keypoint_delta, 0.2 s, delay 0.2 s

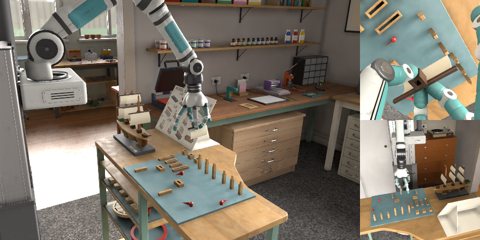R 78 459 1323, 9 100 -3, 52 -7 -85, 17, tips 0 -18 147, 89 -29 145, 8 14 145, -8 13 146, -89 -29 145. Base. Camera 703, 0 31 95, 100 -2 0

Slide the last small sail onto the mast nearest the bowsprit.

R419460579513499485498500510t500516491i500500500m500487494r500486494l500500500
